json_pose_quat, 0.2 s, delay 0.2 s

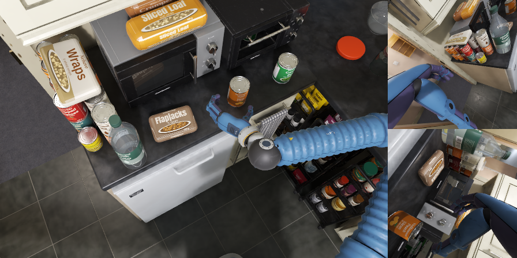R 660 -282 1113, 69 -59 -41, 65 76 0, 93, tips 15 -13 141, 23 95 143, 6 96 143, -11 97 138. L 700 497 1267, 0 0 -100, -87 50 0, 116, tips 15 27 139, 23 -111 142, 6 -111 142, -10 -112 137. Camera 304 64 1977, 36 -20 -91, -48 -88 0
{"right": {"position": [0.660, -0.282, 1.113], "rotation": [0.508, 0.291, 0.789, -0.188], "gripper": 0.093, "thumb": [0.015, -0.013, 0.141], "index": [0.023, 0.095, 0.143], "middle": [0.006, 0.096, 0.143], "ring": [-0.011, 0.097, 0.138]}, "left": {"position": [0.700, 0.497, 1.267], "rotation": [0.002, 0.501, -0.865, 0.001], "gripper": 0.116, "thumb": [0.015, 0.027, 0.139], "index": [0.023, -0.111, 0.142], "middle": [0.006, -0.111, 0.142], "ring": [-0.010, -0.112, 0.137]}}

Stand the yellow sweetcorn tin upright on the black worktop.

{"right": {"position": [0.637, -0.182, 1.131], "rotation": [0.501, 0.302, 0.788, -0.194], "middle": [0.006, 0.095, 0.143]}, "left": {"position": [0.701, 0.498, 1.266]}}
